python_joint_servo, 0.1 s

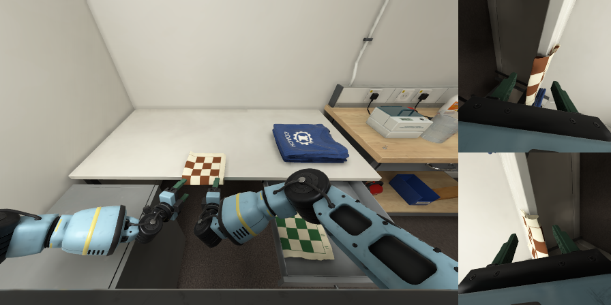R joints 86 -7 -125 81 4 -90 35, 524 51 863, 95 -5 -30, -30 0 -95, 71. L joints 76 48 -112 105 -40 -51 34, 526 194 854, 91 -29 -30, 30 -1 95, 71. Torso joints 486. Base. Head 0 42. Camera 138 0 1416, 74 0 -67, 0 -100 0
right.servo_j([1.504, -0.115, -2.188, 1.414, 0.076, -1.563, 0.605])
right.gripper.move(0.071)
left.servo_j([1.331, 0.839, -1.957, 1.836, -0.698, -0.897, 0.597])
left.gripper.move(0.071)
torso.move(0.486)
base.move(0.000, 0.000, 0.000)
head.move(0.001, 0.732)

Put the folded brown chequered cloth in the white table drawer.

right.servo_j([1.498, -0.116, -2.185, 1.357, 0.072, -1.508, 0.598])
left.servo_j([1.331, 0.812, -1.945, 1.775, -0.695, -0.863, 0.615])
head.move(-0.001, 0.732)
